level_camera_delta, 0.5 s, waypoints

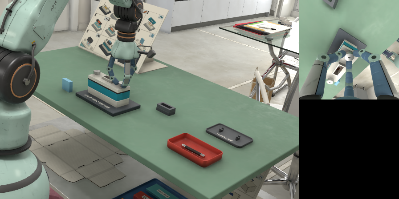R -35 547 1391, 0 100 0, -68 1 -73, 23, tips 0 -18 147, 17 10 147, -18 10 147. Base. Camera 629, 4 40 92, 99 -10 0

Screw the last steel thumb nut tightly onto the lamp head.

R500500500500509500481t500511496i487492494m513493494 B500500500
